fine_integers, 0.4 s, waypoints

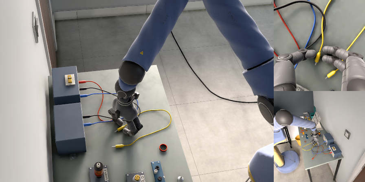R 514 -550 4, -2 0 -100, -41 91 1, 18, tips 0 -21 158, 15 19 159, -15 20 159. Base. Camera 882 181 1248, -31 -55 -77, -90 42 6
51419,-55034,363,6580,-30554,-68,1763,0,-2078,15755,1517,1895,15914,-1517,1975,15893,0,0,0

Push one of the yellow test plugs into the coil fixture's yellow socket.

51403,-55014,366,6554,-30574,-65,1394,0,-1688,15858,1517,1518,16007,-1517,1521,15996,8,-2,3
